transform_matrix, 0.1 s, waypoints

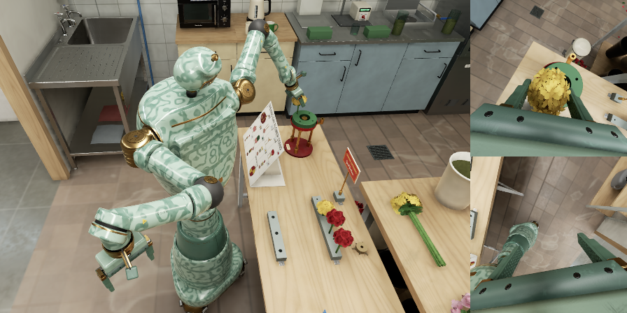R 332 -484 1313, 0 0 -100, 0 -100 0, 110. L 33 722 1122, 20 45 -87, 91 -41 -1, 67. Base. Camera 790 -587 2118, -49 52 -70, 72 70 2
right matrix: 1.000 0.000 -0.003 0.332 0.000 -1.000 -0.001 -0.484 -0.003 0.001 -1.000 1.313; gripper: 0.110
left matrix: 0.363 0.910 0.200 0.033 0.789 -0.414 0.453 0.722 0.495 -0.007 -0.869 1.122; gripper: 0.067
base: 0.000 0.000 0.000

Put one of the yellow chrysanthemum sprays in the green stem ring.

right matrix: 1.000 0.000 0.000 0.332 0.000 -1.000 -0.001 -0.485 0.000 0.001 -1.000 1.312
left matrix: 0.371 0.907 0.201 0.034 0.785 -0.422 0.454 0.722 0.496 -0.011 -0.868 1.107; gripper: 0.066
base: 0.000 0.001 0.000
